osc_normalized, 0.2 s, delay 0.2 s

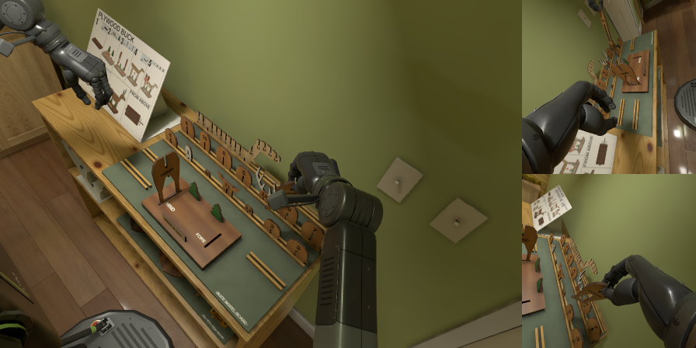R 549 -203 1184, 19 27 -94, 64 69 33, 1, tips 15 39 124, 23 55 125, 6 55 125, -10 42 56, -22 42 51. L 374 311 1154, 0 0 -100, -58 82 0, 14, tips 15 -32 124, 23 -61 126, 7 -62 126, -10 -40 66, -22 -39 60. Base. Camera 145 -382 1703, 54 36 -76, 68 -72 14

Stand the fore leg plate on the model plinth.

[-0.204, 0.051, -0.081, 0.048, -0.076, 0.210, 0.99, 0.000, 0.000, 0.000, 0.000, 0.000, 0.000, 0.000, 0.000, 0.000, 0.000, 0.000, 0.000, 0.000, 0.000, 0.000, 0.000, 0.000, 0.000, 0.000, 0.000, 0.000, 0.69, 0.000, 0.000, 0.000, 0.000, 0.000, 0.000, 0.000, 0.000, 0.000, 0.000, 0.000, 0.000, 0.000, 0.000, 0.000, 0.000, 0.000, 0.000]
